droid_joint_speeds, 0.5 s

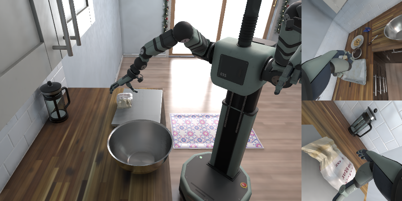R joints 126 -13 -51 115 -29 12 33, 475 -430 83, 0 0 -100, 74 -67 0, 81, tips 13 -31 89, 18 110 90, 3 111 91, -11 111 88. L joints 158 -3 -54 63 -75 -43 34, 510 324 452, 0 0 -100, -100 0 0, 0, tips 28 -66 79, 24 -93 102, 4 -34 54, -8 -31 50. Torso joints 777. Camera 1113 426 734, -59 -59 -55, -71 70 0

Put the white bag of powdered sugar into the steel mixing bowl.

[-0.11, 0.03, 0.06, -0.02, 0.06, 0.11, 0.05, 0.00, 0.000, 0.000, 0.000, 0.000, 0.000, 0.000, 0.000, 0.000, 0.000, 0.000, 0.000, 0.000, 0.00, 0.00, 0.00, 0.00, 0.00, 0.00, 0.00, 1.00, 0.000, 0.000, 0.000, 0.000, 0.000, 0.000, 0.000, 0.000, 0.000, 0.000, 0.000, 0.000, 0.000]
